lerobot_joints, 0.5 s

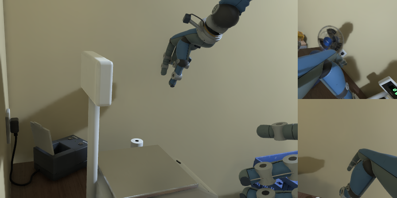R joints 152 -12 -19 134 98 29 -11, 486 -570 316, 23 -22 -95, -14 -97 19, 53, tips 27 19 198, 27 125 200, 10 70 119, -19 64 106. L joints 129 1 21 138 5 79 67, 627 46 304, 57 -76 -32, -77 -63 12, 154, tips 26 17 196, 37 -167 199, 7 -168 200, -22 -169 194. Torso joints 295. Camera 1000 355 506, -41 -87 -27, -91 41 8
{"right_j1.pos": 151.7, "right_j2.pos": -11.6, "right_j3.pos": -19.5, "right_j4.pos": 134.3, "right_j5.pos": 98.1, "right_j6.pos": 28.5, "right_j7.pos": -10.9, "right_grip.pos": 34, "right_thumb_x.pos": 26.6, "right_thumb_y.pos": 19.1, "right_thumb_z.pos": 198.2, "right_index_x.pos": 26.7, "right_index_y.pos": 125.1, "right_index_z.pos": 199.8, "right_middle_x.pos": 10.4, "right_middle_y.pos": 70.0, "right_middle_z.pos": 119.0, "right_ring_x.pos": -18.6, "right_ring_y.pos": 64.4, "right_ring_z.pos": 105.9, "left_j1.pos": 129.0, "left_j2.pos": 0.6, "left_j3.pos": 20.9, "left_j4.pos": 138.1, "left_j5.pos": 4.6, "left_j6.pos": 78.8, "left_j7.pos": 67.4, "left_grip.pos": 100, "left_thumb_x.pos": 26.4, "left_thumb_y.pos": 17.3, "left_thumb_z.pos": 196.4, "left_index_x.pos": 37.1, "left_index_y.pos": -167.0, "left_index_z.pos": 198.5, "left_middle_x.pos": 7.0, "left_middle_y.pos": -167.6, "left_middle_z.pos": 199.6, "left_ring_x.pos": -22.1, "left_ring_y.pos": -168.6, "left_ring_z.pos": 193.7, "t1.pos": 295.2}

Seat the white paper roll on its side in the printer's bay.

{"right_j1.pos": 138.4, "right_j2.pos": -3.9, "right_j3.pos": -17.0, "right_j4.pos": 127.0, "right_j5.pos": 76.6, "right_j6.pos": 28.0, "right_j7.pos": 6.9, "right_grip.pos": 32, "right_thumb_x.pos": 26.6, "right_thumb_y.pos": 21.4, "right_thumb_z.pos": 198.2, "right_index_x.pos": 26.8, "right_index_y.pos": 126.4, "right_index_z.pos": 199.7, "right_middle_x.pos": 10.5, "right_middle_y.pos": 70.0, "right_middle_z.pos": 120.3, "right_ring_x.pos": -18.6, "right_ring_y.pos": 65.0, "right_ring_z.pos": 106.7, "left_j1.pos": 129.0, "left_j2.pos": 0.7, "left_j3.pos": 20.8, "left_j4.pos": 138.2, "left_j5.pos": 4.5, "left_j6.pos": 78.9, "left_j7.pos": 67.4, "left_grip.pos": 100, "left_thumb_x.pos": 26.4, "left_thumb_y.pos": 17.3, "left_thumb_z.pos": 196.4, "left_index_x.pos": 37.1, "left_index_y.pos": -167.0, "left_index_z.pos": 198.5, "left_middle_x.pos": 7.0, "left_middle_y.pos": -167.6, "left_middle_z.pos": 199.6, "left_ring_x.pos": -22.1, "left_ring_y.pos": -168.6, "left_ring_z.pos": 193.7, "t1.pos": 294.7}
